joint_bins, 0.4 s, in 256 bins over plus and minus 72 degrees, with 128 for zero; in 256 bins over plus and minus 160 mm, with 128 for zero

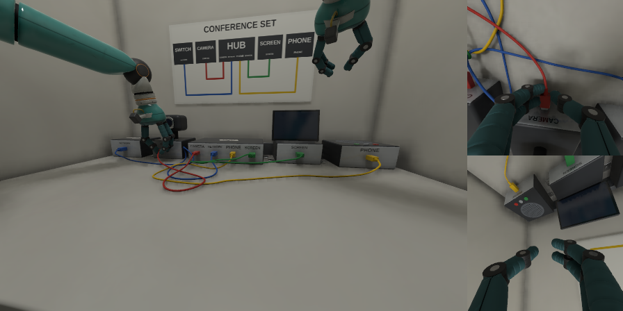R joints 146 33 -102 75 76 -73 -4, 682 13 1121, 77 -13 -63, 17 99 0, 20, tips 0 -19 145, 12 18 147, -12 18 147. L joints 98 100 -83 88 104 -67 -61, 526 510 892, 20 -2 -98, -33 94 -9, 8, tips 0 15 145, 12 -7 146, -12 -13 146. Torso joints 402. Base. Head 28 12. Camera 180 44 983, 86 46 -21, 47 -88 0

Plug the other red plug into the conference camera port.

128 128 128 127 128 128 128 40 128 128 128 128 128 128 128 128 128 128 124 129 121 129 127 125 0 128 128 128 128 128 128 128 128 128 128 128 128 128 128 128
